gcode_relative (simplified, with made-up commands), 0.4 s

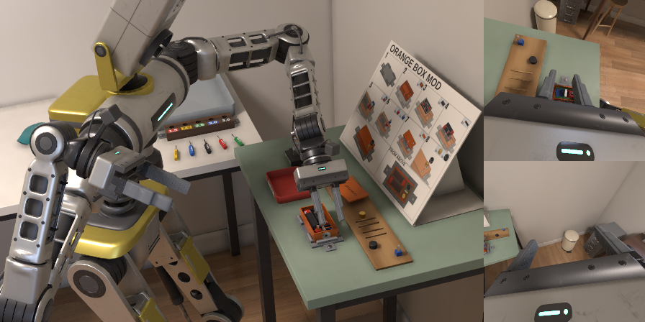R 309 -381 1251, 93 2 -37, 18 -90 39, 110. L 452 49 909, 37 -63 -68, -86 -51 0, 32. Base. Camera 772 -1229 1910, -32 78 -54, 94 32 -9

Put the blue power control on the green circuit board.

T2 G91 G1 X90.5 Y-10.0 Z0.6 A-0.5 B-0.5 C1.2 S31.7
